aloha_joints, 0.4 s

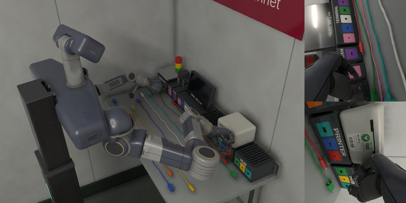R joints 43 78 -100 98 24 -89 46, 549 -281 108, 3 -64 -77, 100 3 2, 5, tips 15 32 124, 15 61 125, 6 44 74, -10 40 66, -21 39 60. L joints 67 48 -71 76 72 -41 -93, 627 369 52, 67 32 -67, -44 90 -2, 5, tips 15 -33 124, 15 -61 125, 6 -44 74, -10 -40 66, -21 -39 59. Torso joints 570. Base. Camera -230 -988 1091, 41 71 -57, 85 -53 -5
[1.175, 0.837, -1.231, 1.324, 1.254, -0.712, -1.620, 0.05, 0.015, -0.033, 0.124, 0.015, -0.061, 0.125, 0.006, -0.044, 0.074, -0.010, -0.040, 0.066, -0.021, -0.039, 0.059, 0.751, 1.366, -1.744, 1.716, 0.419, -1.562, 0.810, 0.05, 0.015, 0.032, 0.124, 0.015, 0.061, 0.125, 0.006, 0.044, 0.074, -0.010, 0.040, 0.066, -0.021, 0.039, 0.060, 0.570, 0.000, 0.000, 0.000]

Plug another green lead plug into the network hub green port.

[1.013, 0.742, -1.098, 1.420, 0.384, -0.796, -0.703, 0.05, 0.015, -0.032, 0.124, 0.015, -0.061, 0.125, 0.006, -0.044, 0.074, -0.010, -0.040, 0.066, -0.021, -0.039, 0.059, 0.774, 1.321, -1.835, 1.684, 0.319, -1.528, 0.832, 0.05, 0.014, 0.033, 0.124, 0.015, 0.061, 0.125, 0.007, 0.044, 0.075, -0.010, 0.041, 0.066, -0.021, 0.039, 0.060, 0.570, 0.000, 0.000, 0.000]
